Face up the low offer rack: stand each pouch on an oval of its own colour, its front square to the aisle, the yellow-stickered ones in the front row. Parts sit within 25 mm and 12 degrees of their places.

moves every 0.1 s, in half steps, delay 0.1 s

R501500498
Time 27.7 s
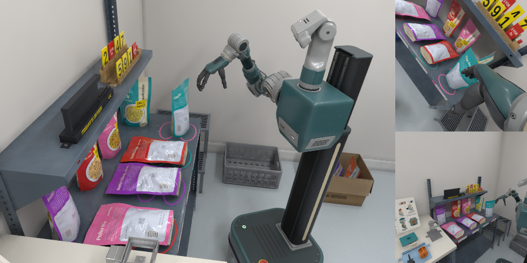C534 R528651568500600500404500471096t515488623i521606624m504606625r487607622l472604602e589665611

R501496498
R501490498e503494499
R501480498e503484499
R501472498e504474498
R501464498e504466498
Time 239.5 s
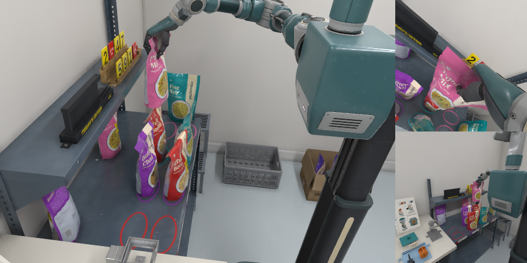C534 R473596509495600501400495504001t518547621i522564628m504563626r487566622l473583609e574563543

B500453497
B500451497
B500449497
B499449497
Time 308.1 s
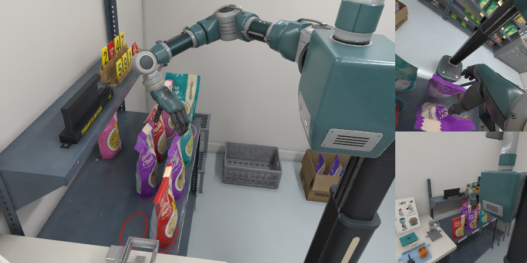C534 R487640469491600504591510459090t515494624i521599625m504599626r487600621l472600605e534564511

R487500544500574500500
R487496544500574500500
R487498544498572499500e542500523
R484498544498572499500e537498520
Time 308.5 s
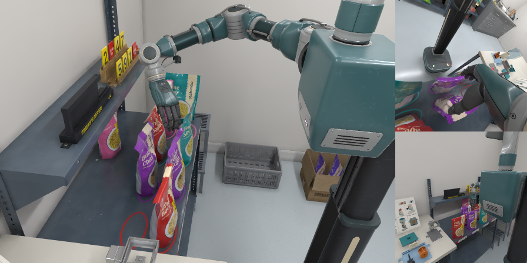C534 R484640478495600507559509419090t515494624i521599625m504599626r487600621l472600605e542565516

R484500544500574500500e541498521
R487500544500574500500e547502522
R487498544499574502500e544500520
R487498544499572502500
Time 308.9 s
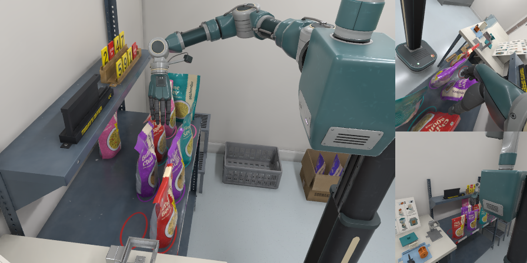C534 R481640487500600508511508401090t515494624i521599625m504599626r487600621l472600605e551564520

R486498543499572502500
R486498543500572500500
R487498544500574500500
R487498544499574502500
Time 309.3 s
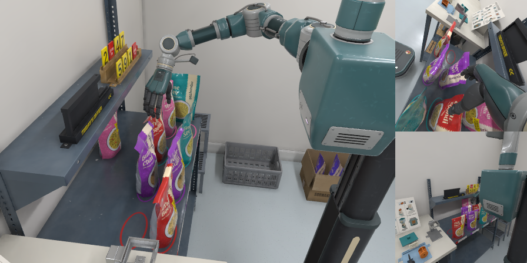C534 R478641496503600507461507408090t515494624i521599625m504599626r487600621l472600605e560564524

R487498544499574502500
R487498544499574502500e528490508
R487498541499574502500e522488506
R487498541499572502500e518492504
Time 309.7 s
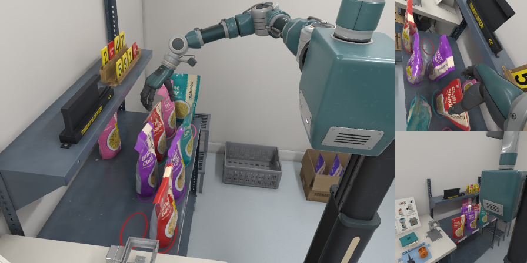C534 R475641506506600504421507439090t515494624i521599625m504599626r487600621l472600605e567563526

R487498541499572502500e511494505
R489498540500570500500e506494501
R490498536500566500500e498494499
R492500528500554500500e496496500
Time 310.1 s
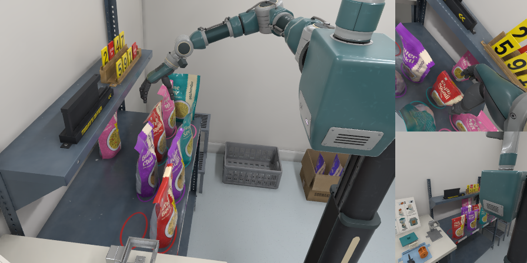C534 R472641515506600500401506485090t515494624i521599625m504599626r487600621l472600605e570561526

R493498519501540503500
R498500511502522501500
hold
R504498498500502500500
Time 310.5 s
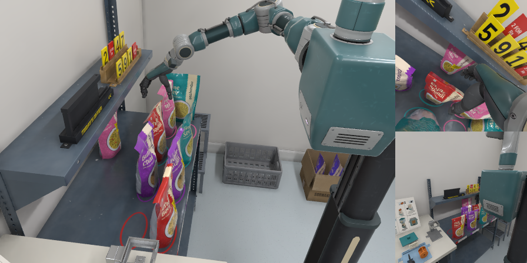C534 R470641520505600499401505514090t515494624i521599625m504599626r487600621l472600605e569560526

R502498497
hold
R500508496t500505500i500495500m500495500r500495500l500496502
R501522494502500504500
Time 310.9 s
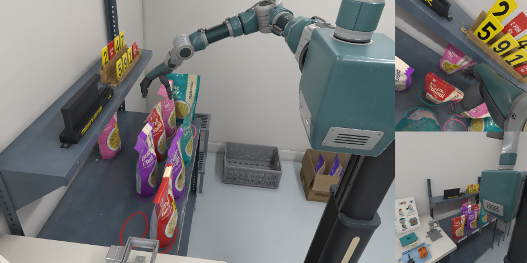C534 R470641520505600499401505515090t515494624i521599625m504599626r487600621l472600605e569560526

R500544496502500508500t500503500i500499500m500501500
R500562496503500511500t500507501i500496501m500498500
R502574497503500511500t500501500i500499500m500499500
R501576494503500511500t500505500i500497500
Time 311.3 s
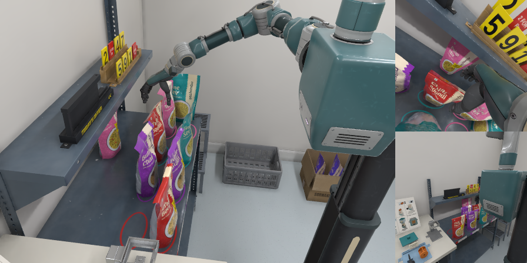C534 R469649519501600500401501515081t515500625i521595626m504596626r488595621l472596607e567562526

R503572495t500509500i500495500m500497500
R505566496501500506500t500498500i500502500m500500499
R504554498
R507542497t500493499m500501500
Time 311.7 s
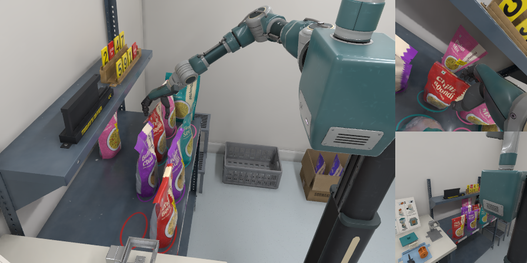C534 R469664519495600501401495515071t515506625i521590626m504593625r488595621l472596607e563568524

R504524498
R504510498
hold
hold
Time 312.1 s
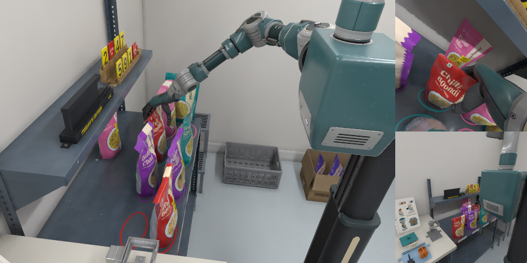C534 R470670519495600501401495515080t515499624i521594626m504594625r488595621l472596607e562572524

hold
Rt500513500i500491500m500488500r500488500l498497501
Rt500528500i500483501m499488501r499484500
Rt498529500i503492502m499491502r499486501l499496501
Rt501531496i502493502m499491502r500489501l500495501
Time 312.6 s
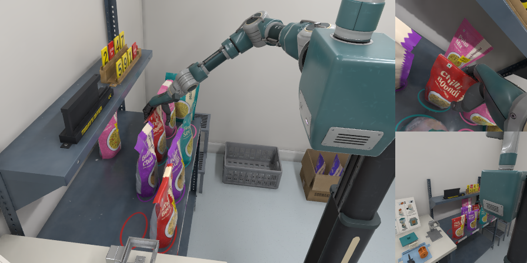C534 R469670519495600501401495515058t515512625i521585626m504585626r487585622l471593608e562572524

Rt503529494i501493501m500490501r500489500l501494501
Rt505527492i499489500m501489500r501488499l501494501
Ri499489500m501488499l501495501
Ri499489499m501488498r501494499
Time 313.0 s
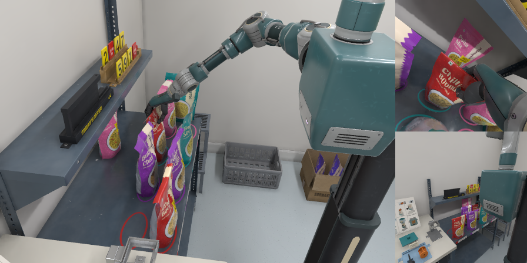C534 R469670519495600501401495515018t517544622i523577628m503575628r487572622l472586609e562572524

Ri499488499m500487498
Ri499488499
Ri499488499m500492498r500498500
Ri499487498
